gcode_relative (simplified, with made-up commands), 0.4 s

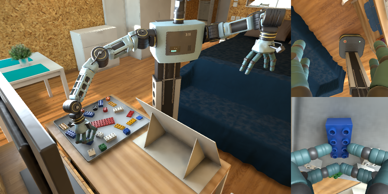R 388 -604 19, 15 23 -96, -84 54 0, 20, tips 19 -18 108, 19 18 108, -19 6 108, -19 -6 108. L 508 214 393, 0 0 -100, 0 -100 0, 112, tips 19 66 131, 19 -66 131, -19 -66 131, -19 66 131. Base. Camera 1164 -471 733, -83 19 -52, 23 97 -2

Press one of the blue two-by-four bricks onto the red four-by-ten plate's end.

T1 G91 G1 X-19.3 Y0.7 Z38.9 A0.0 B0.2 C-7.7 S5.2
T1 M100 (thumb) 0.0 2.6 -0.6
T1 M100 (index) 0.0 -2.1 -1.5
T1 M100 (middle) 0.0 -1.8 -0.5
T1 M100 (ring) 0.0 1.8 -0.5
T2 G91 G1 X0.4 Y-0.1 Z-0.1
